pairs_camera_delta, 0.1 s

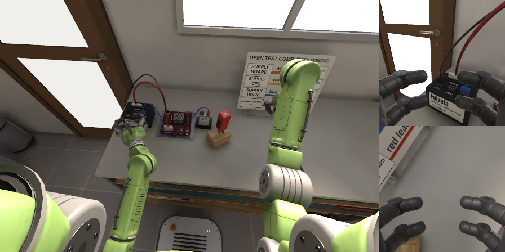R 383 -41 651, 30 40 87, 49 71 -50, 45, tips 18 -31 131, 18 30 131, -18 31 131, -18 -30 131. L -267 -32 682, -43 -67 61, 90 -34 25, 36, tips 18 26 131, 18 -26 130, -18 -26 130, -18 26 131. Base. Camera 1587, 0 -58 -81

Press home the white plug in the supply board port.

R: position x=+0 y=+0 z=+0 grip=-1 thumb thumb_x=+0 thumb_y=+0 thumb_z=+0 index index_x=+0 index_y=+0 index_z=+0 middle middle_x=+0 middle_y=+0 middle_z=+0 ring ring_x=+0 ring_y=+0 ring_z=+0 | L: position x=-24 y=-12 z=+2 rotation rx=+6.9 ry=-5.6 rz=-1.9 grip=-1 thumb thumb_x=+0 thumb_y=+0 thumb_z=+0 index index_x=+0 index_y=+0 index_z=+0 middle middle_x=+0 middle_y=+0 middle_z=+0 ring ring_x=+0 ring_y=+0 ring_z=+0 | base forward=+0 left=+0 turn_left=+0.0
